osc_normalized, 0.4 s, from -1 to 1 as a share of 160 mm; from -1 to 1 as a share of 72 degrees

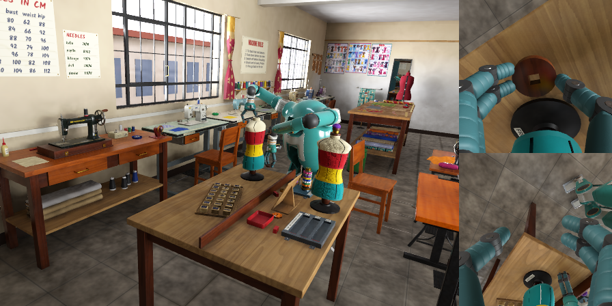R 295 -331 1072, 1 0 -100, -86 51 -1, 59, tips 0 -39 146, 12 38 146, -12 38 147. L 388 49 845, 0 0 -100, 14 99 0, 45, tips 0 31 145, 12 -31 146, -12 -31 146. Base. Camera 1797 1561 1492, -55 -79 -27, -82 56 5

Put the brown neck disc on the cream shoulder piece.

[0.000, 0.000, 0.000, 0.000, 0.000, 0.000, 0.04, 0.000, 0.000, 0.000, 0.000, 0.000, 0.000, 0.000, 0.000, 0.000, -0.099, 0.230, 0.349, 0.007, 0.005, 0.168, 0.52, 0.000, 0.000, 0.000, 0.000, 0.000, 0.000, 0.000, 0.000, 0.000, 0.000, 0.000, 0.000]
